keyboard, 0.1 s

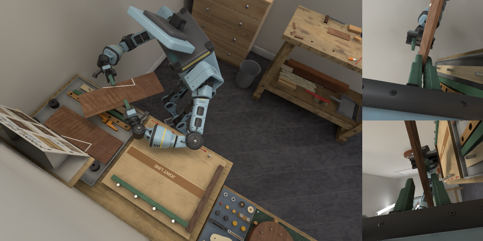R -315 1095 808, 45 0 -89, 0 100 0, 31. L -229 1097 694, -44 0 90, 0 100 0, 5. Base. Camera 1267, 8 88 47, 100 -9 0

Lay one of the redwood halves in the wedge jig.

R> a6 w11 L> x5
